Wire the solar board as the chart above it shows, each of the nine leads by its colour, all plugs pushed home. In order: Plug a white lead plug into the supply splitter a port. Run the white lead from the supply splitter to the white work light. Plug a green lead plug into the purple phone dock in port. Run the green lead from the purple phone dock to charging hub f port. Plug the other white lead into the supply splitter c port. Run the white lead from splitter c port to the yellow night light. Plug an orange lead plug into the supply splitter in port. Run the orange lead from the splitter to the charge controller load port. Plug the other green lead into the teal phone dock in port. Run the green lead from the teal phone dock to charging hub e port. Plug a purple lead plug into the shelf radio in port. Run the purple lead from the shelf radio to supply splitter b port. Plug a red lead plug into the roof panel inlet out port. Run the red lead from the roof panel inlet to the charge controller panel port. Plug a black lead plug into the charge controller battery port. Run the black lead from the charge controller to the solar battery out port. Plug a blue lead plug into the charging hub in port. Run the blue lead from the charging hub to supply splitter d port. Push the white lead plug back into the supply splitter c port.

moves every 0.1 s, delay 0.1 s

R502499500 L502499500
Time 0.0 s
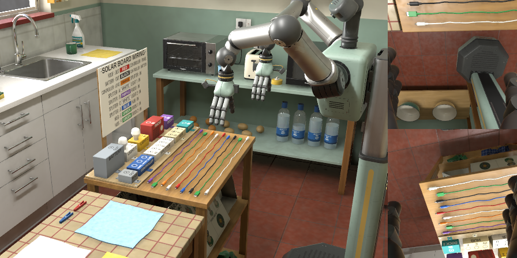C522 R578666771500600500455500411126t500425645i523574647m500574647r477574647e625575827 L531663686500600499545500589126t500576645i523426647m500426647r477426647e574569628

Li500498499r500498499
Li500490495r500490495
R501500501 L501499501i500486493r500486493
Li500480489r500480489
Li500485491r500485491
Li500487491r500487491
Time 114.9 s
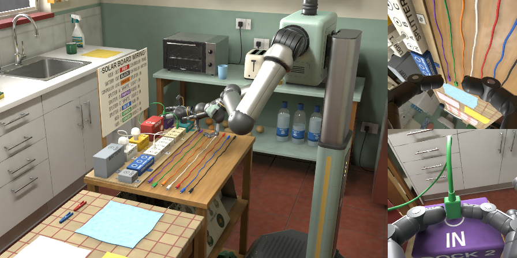C522 R456722841410526534537508592016t500483627i523578644m500517630r477578645e589667814 L507706742440577478576547455020t500520629i523397629m500483631r477402633e546662665

R502498501m500503500
R502489501500500499500
R503480501500500498500
R503482501499500498500t500499501i500509496m500500501r500509496e509505508
R504489501499500498500i500515492m500499501r500514492
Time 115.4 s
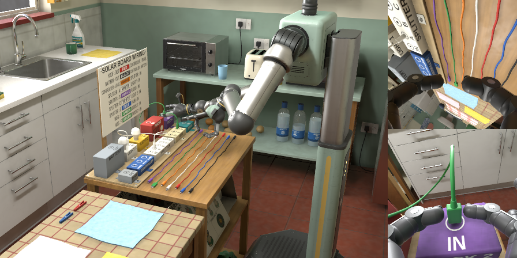C522 R456718841410528534537507592020t500482627i523579644m500520630r477579644e592669815 L507706742440577478576547455020t500520629i523397629m500483631r477402633e546662665

R502494501499500499500t500499502i500514492r500514492
Rt500499501i500513491r500513491
Rt500499501i500510492m500499500r500511492
R502499500500500500500i500508494r500508493
Ri500505496
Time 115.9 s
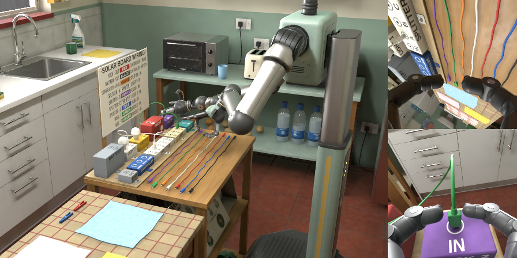C522 R456716841411531534538508592021t500481628i523597633m500519631r477597634e594670816 L507706742440577478576547455020t500520629i523397629m500483631r477402633e546662665

hold
R501499501r500504496
R500499503r500504496
R500499504r500504496
R501499503i500502498
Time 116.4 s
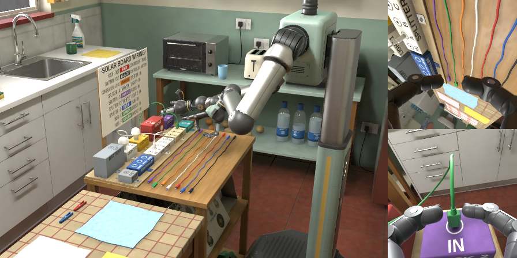C522 R457716841411531534538507592021t500480629i523601630m500519631r477598633e594670817 L507706742440577478576547455020t500520629i523397629m500483631r477402633e546662665

hold
Rt500501500i500501499m500498500
Rt500505500m500495500
Rm500495500r500505496
Ri500502498m500495500
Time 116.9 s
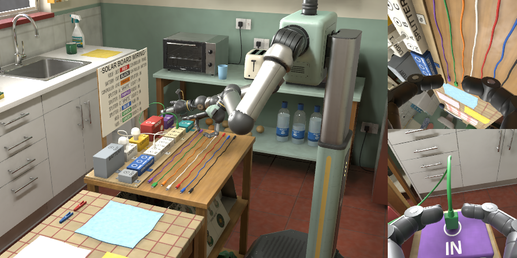C522 R456716842411531534538507592018t500481629i523601631m500517631r477598633e594670817 L507706742440577478576547455020t500520629i523397629m500483631r477402633e546662665

Rt500503500m500495500
Rt500503500m500495500
Rt500501500m500495500
Rt500500499i500502498m500497498r500501499
Rt500503497i500499501m500493495r500498502
